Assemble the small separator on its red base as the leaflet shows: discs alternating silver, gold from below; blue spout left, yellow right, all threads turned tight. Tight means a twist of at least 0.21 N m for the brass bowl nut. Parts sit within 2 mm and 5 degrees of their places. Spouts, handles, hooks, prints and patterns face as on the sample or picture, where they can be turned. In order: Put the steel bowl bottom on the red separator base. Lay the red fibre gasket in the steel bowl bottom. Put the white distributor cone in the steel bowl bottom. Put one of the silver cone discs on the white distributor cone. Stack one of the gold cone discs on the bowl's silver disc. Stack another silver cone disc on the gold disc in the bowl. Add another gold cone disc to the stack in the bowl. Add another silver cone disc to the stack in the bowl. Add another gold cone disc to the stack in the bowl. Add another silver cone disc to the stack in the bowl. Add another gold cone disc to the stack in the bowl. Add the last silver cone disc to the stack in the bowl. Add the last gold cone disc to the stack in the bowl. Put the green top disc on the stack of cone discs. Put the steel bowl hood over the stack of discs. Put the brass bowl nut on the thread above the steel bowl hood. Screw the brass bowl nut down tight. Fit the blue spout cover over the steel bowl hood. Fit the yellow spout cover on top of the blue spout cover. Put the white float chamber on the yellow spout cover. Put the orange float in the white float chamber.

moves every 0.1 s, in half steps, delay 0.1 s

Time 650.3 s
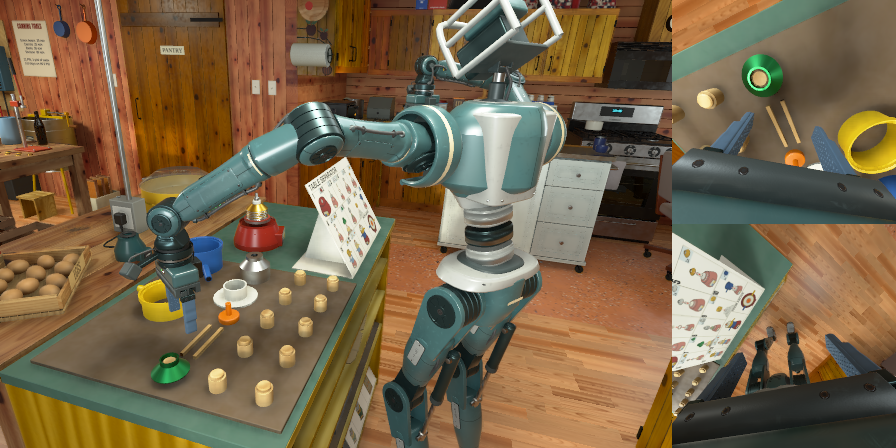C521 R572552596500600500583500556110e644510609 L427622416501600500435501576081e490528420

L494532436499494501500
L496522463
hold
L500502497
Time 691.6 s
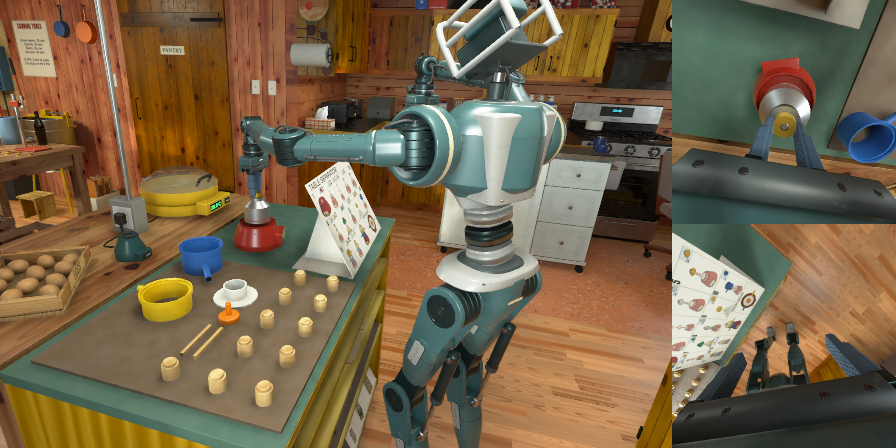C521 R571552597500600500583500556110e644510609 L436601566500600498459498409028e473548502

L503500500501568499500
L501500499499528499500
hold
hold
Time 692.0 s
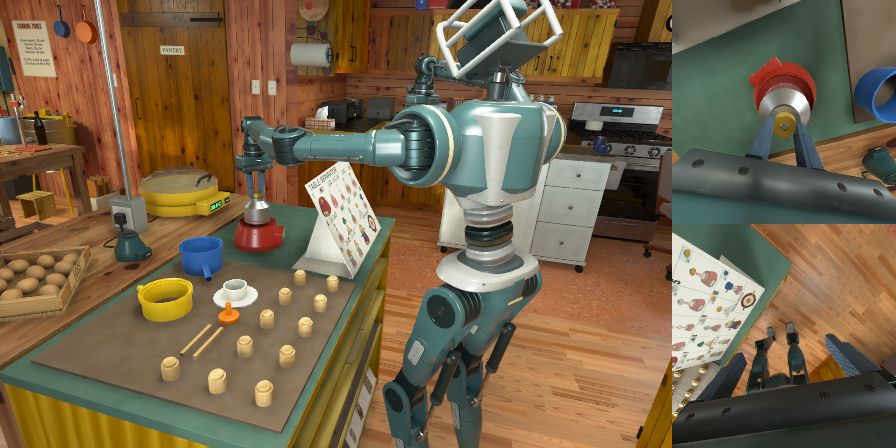C521 R571552597500600500583500556110e644510609 L436601567500600498426499433028e472548501

L501500499499500499511
hold
hold
hold
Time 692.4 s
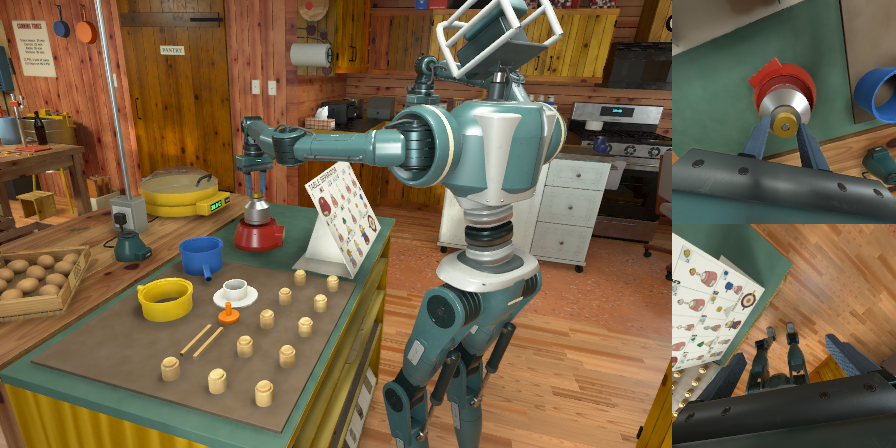C521 R572552596500600500583500556110e644510609 L436601566501600498426499433039e472548502

L499500501500492500500
L499500501500454500500
L499500499499412501500
L500500497499390501500
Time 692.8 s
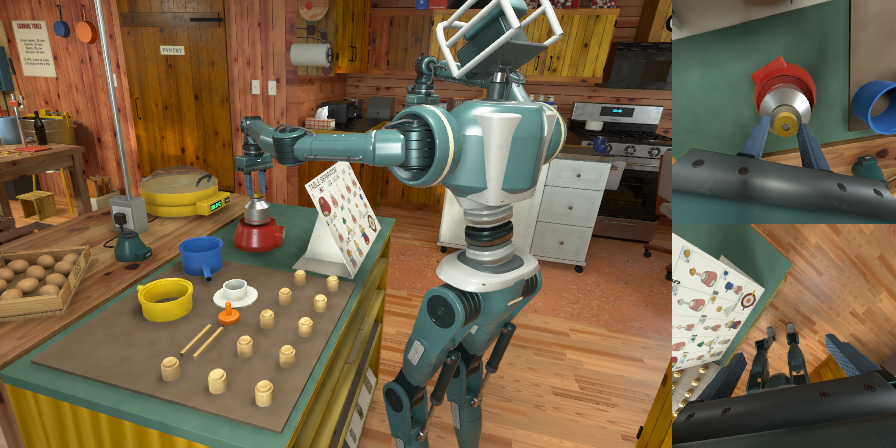C521 R572552597500600500583500556110e644510609 L436601567501600498442499419039e473548502

L499500499499386501500
L499500499499386501500
L499500499499386501500
L500500497499386501500
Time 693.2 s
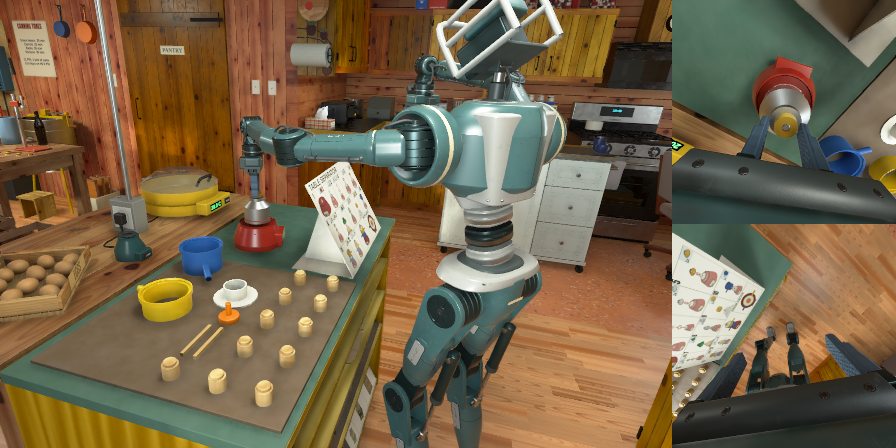C521 R572552597500600500583500556110e644510609 L436601566501600498519498402039e473548502

L500500497499386501500
L501500499500386503500e499514499
L501500499500386503500
L501500499499384501500
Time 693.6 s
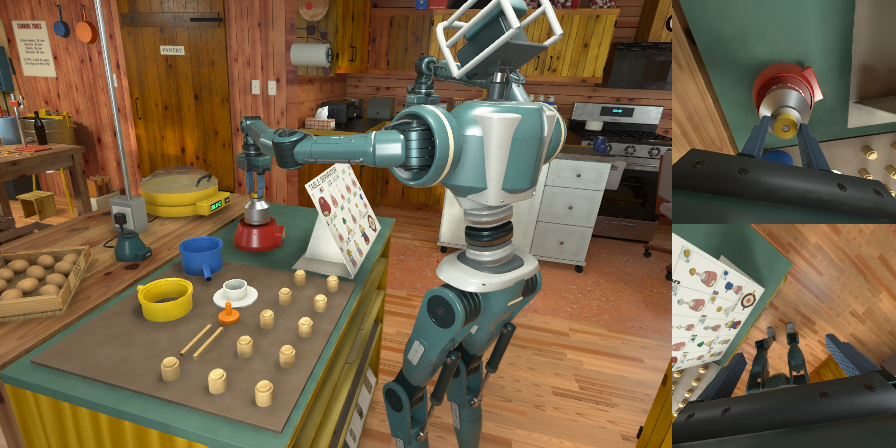C521 R572552597500600500583500556110e644510609 L436601566500600498584499446039e473550502

L501500499499386501500
L503500500499386501500
L503500500499386501500
L503500500500386500500
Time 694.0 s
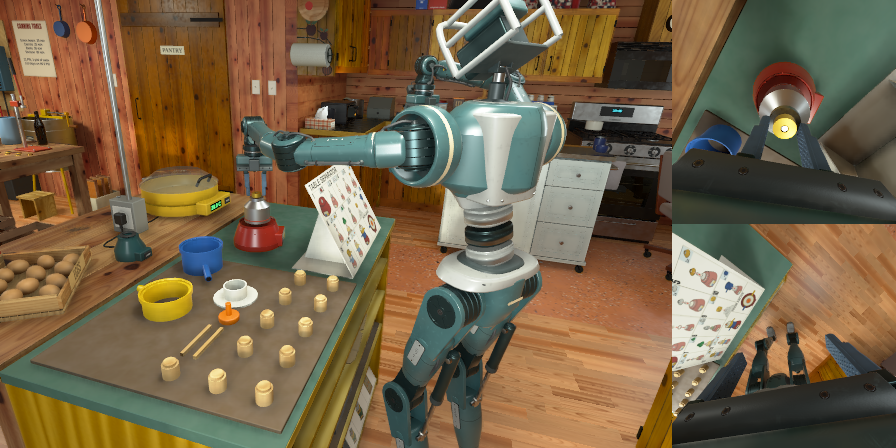C521 R572552597500600500583500556110e644510609 L436601566500600498597500525039e473551501

L501500501499386501500
L500500500499386501500
L501500501499386501500
L501500501499386501500
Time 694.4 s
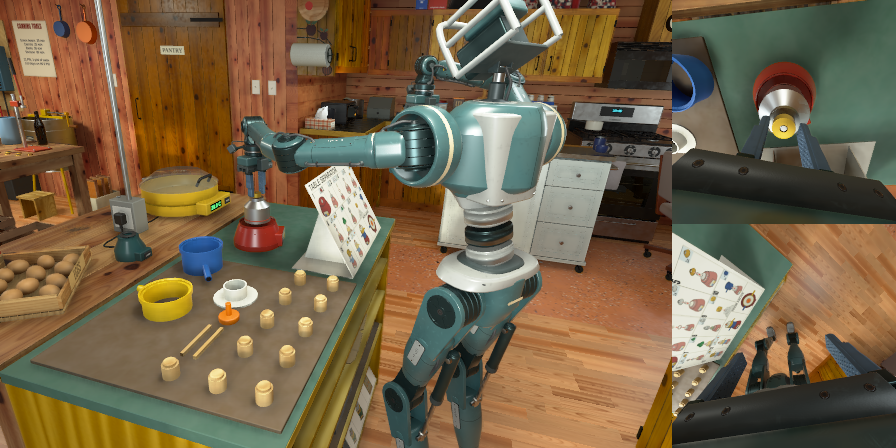C521 R572552597500600500583500556110e644510609 L437601566501600498548502588039e473552501

L501500501499386501500
L501502501499386501500
L501502501499386501500
L500500503499386501500
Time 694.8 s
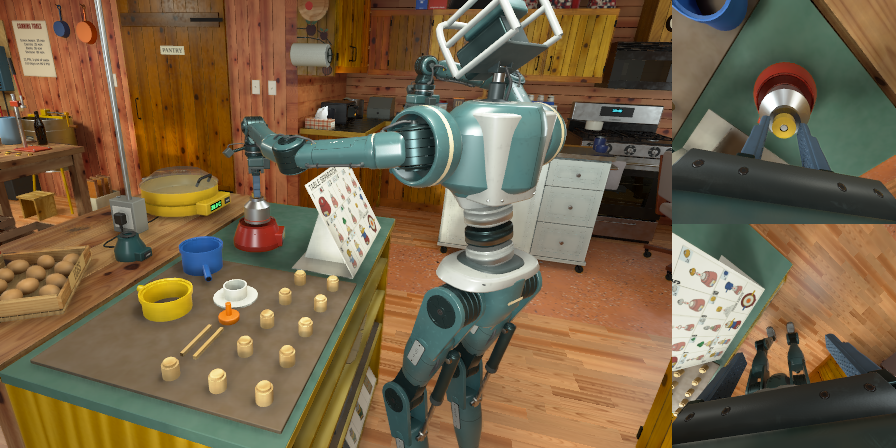C521 R572552597500600500583500556110e644510609 L437601566500600498469502595039e473553502

L500500503499386501500
L499500501499386501500
L499500501499384501500
L499500501499386501500
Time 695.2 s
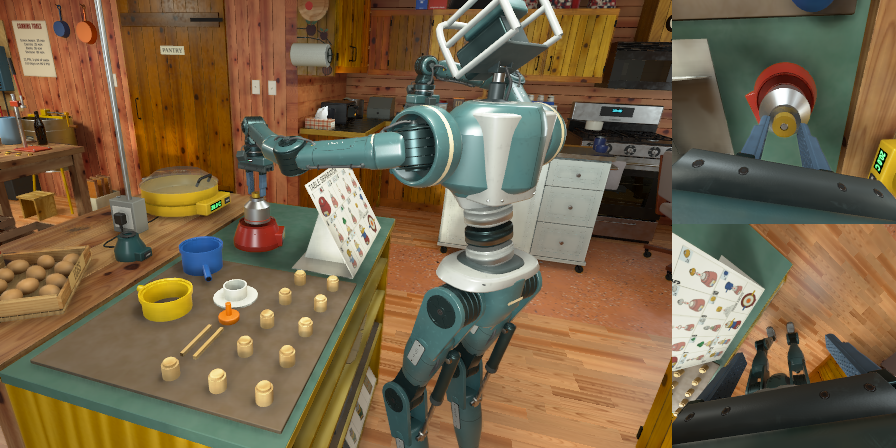C521 R572552597500600500583500556110e644510609 L437601566501600498409501542039e474554503

L499500501499394501500
L500500500500432500500
L500500500500472500500
hold
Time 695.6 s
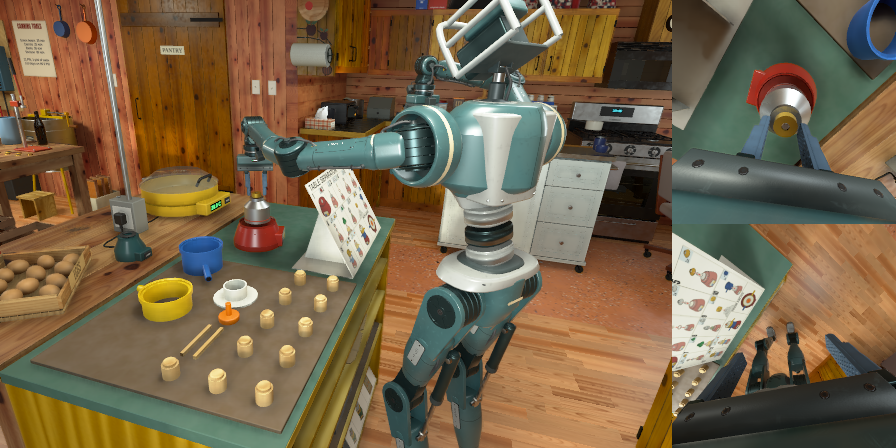C521 R572552597500600500583500556110e644510609 L437601567501600498402500483039e474555503

L500500500500500500461
hold
hold
L500500500
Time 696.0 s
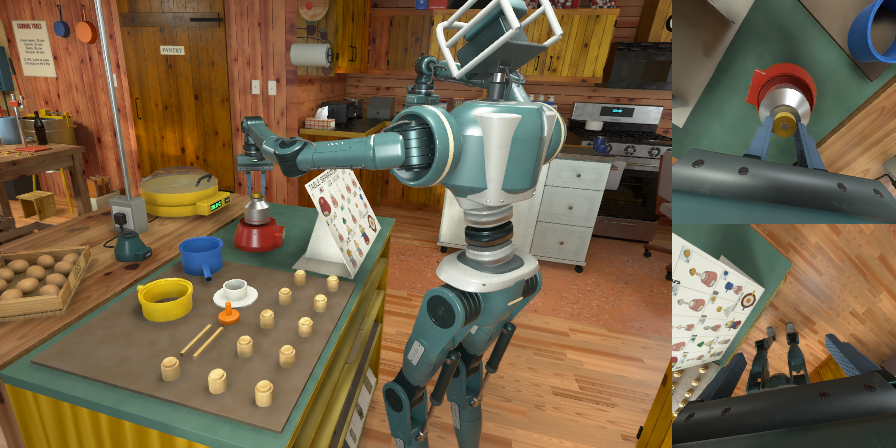C521 R571552597500600500583500556110e644510609 L437601566501600498402500482030e474555503

L500500500500508500500
L500500500500546500500
L501500499500588500500
L501500499503610500500
